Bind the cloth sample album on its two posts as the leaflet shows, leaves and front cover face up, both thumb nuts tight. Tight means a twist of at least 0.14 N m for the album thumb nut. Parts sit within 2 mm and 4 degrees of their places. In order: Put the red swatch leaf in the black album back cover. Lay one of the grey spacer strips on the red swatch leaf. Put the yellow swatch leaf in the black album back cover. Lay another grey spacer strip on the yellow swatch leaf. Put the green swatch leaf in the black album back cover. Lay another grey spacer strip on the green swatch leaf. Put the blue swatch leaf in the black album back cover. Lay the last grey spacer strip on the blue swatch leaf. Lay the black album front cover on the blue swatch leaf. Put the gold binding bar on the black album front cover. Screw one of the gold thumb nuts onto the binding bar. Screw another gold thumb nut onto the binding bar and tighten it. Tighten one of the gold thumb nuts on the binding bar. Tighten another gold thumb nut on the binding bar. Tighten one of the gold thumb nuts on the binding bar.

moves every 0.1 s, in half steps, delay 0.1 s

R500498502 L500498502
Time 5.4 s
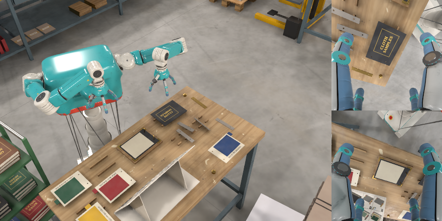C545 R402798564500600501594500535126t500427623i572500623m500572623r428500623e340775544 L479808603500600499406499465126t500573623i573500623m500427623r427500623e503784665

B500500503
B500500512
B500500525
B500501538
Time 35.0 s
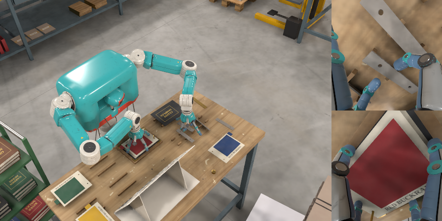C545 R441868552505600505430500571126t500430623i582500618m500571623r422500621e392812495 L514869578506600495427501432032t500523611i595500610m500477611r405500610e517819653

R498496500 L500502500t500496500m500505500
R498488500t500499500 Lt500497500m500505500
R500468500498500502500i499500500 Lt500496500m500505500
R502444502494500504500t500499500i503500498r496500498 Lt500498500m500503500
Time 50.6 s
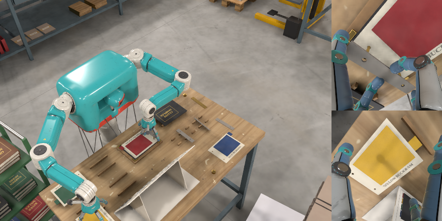C545 R397852437493599508572499569126t500427623i594500611m500572623r404500608e344797479 L455862567494600505429500429017t500516611i578500620m500485611r423500621e507811618

L500498500
hold
L500498502502500502500
L498498504
L498500504
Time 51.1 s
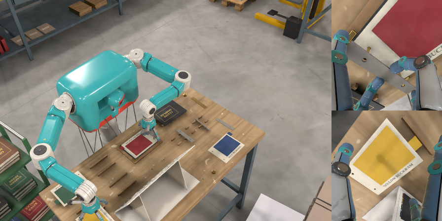C545 R397852437493599508572499569126t500427623i594500611m500572623r404500608e344797479 L455862566494600506429500429017t500516611i578500620m500485611r423500621e507811618

L498500502
hold
L498500500502500502500
L498502500
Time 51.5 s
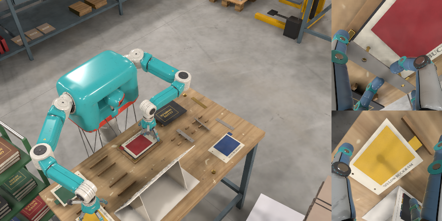C545 R397852437493599508572499569126t500427623i594500611m500572623r404500608e344797479 L455863567493600506429500429017t500516611i578500620m500485611r423500621e507811618

L500504500502500502500
L500502500502500502500
L498500502
L498498502
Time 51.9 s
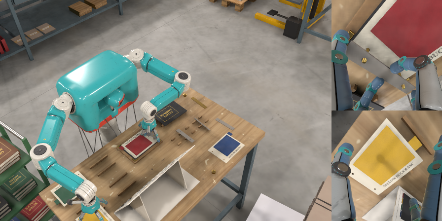C545 R397852437493599508572499569126t500427623i594500611m500572623r404500608e344797479 L455864567492599508429500429017t500516611i578500620m500485611r423500621e506812618

hold
hold
R500518498
R500540496500500502500
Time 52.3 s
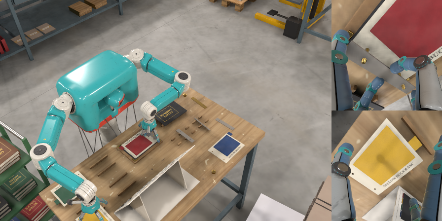C545 R397852437493599508572499569126t500427623i594500610m500572623r404500608e344797479 L455864567492599509429500429017t500516611i578500620m500485611r423500621e506812618

R500558498
R498560500502500502500
R498542502i503500497
R498518502
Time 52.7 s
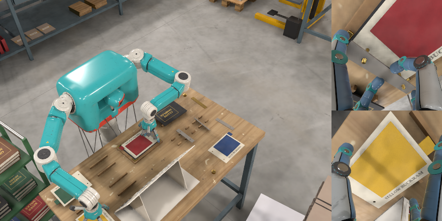C545 R397865437492599509572499569126t500427623i594500610m500572623r404500608e346802479 L455864567492599509429500429017t500516611i578500620m500485611r423500621e506812618

R498504502
hold
hold
hold
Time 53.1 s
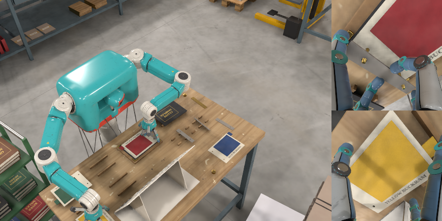C545 R397866437492599509572500569126t500427623i594500610m500572623r404500608e347804479 L455864567492599508429500429017t500516611i578500620m500485611r423500621e506812618

R498502500 L498502502t500495498i501500500m500508495r499500499
R498510500 L498508502t500491494i502500499m500514490r497500499
R498516502 L498514500t500486490i501500500m500520484r498500499
R496518504498500500500t500505500i502500498m500496500 L498516500t500489493i499500501m500515489r501500500
R496512502m500495500 L498512502t500497498i498500501m500505497
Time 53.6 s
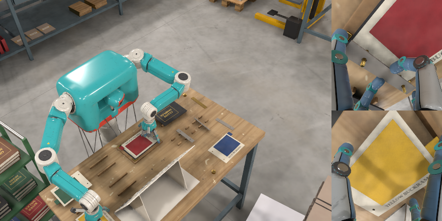C545 R396869437492599509572500569126t500427623i594500610m500572623r404500608e347805479 L455866567492599508429500429016t500515611i581500619m500486609r420500620e506813618

R498504500t500505500 L498506502t500501500m500498501
Rt500505502i502500498m500492503r500500501 Lt500503500m500497501
Rt500516505i500500499m500475506r503500502 L498500502t500504500i496500502m500496501
Rt500526504i497500502m500459504r505500504 L498494504t500504500m500496500
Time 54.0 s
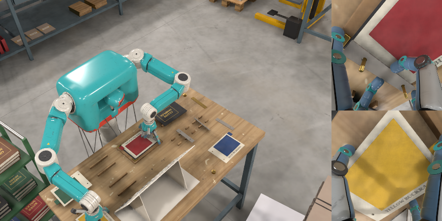C545 R396871437492599508572500569126t500430623i594500611m500571623r404500608e346806479 L455868566493599507429500429020t500517611i584500617m500484610r423500621e506814618

R498494502t500529504i496500503m500456503r505500504 L498484504t500506500i503500498m500493500r492500496
R498484502500500498500t500529503i496500503m500456502r505500504 L498464502496500496500i505500497r486500492
R498470502498500496500i498500502m500456501r505500504 L498446502489500489500i510500493m500495501r486500492
R498454502491500491500i499500501r506500504 L498442502489500489500i509500493r490500493
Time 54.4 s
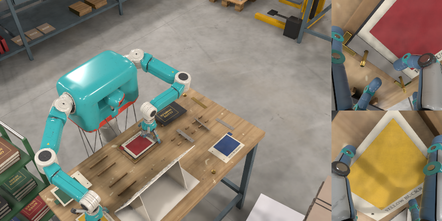C545 R396870437492599508572500569124t500431624i587500616m500568624r409500613e346805479 L455865567493600507429500429032t500523611i586500616m500478610r416500618e507812618

R498446502487500489500r506500504 L498450502491500491500i507500495r493500495
R496456502489500491500r506500504 L498468502
R498472502493500493500i499500501r506500503 L498484502i502500498r498500498
Rr506500503 L500494500500500500500r497500497
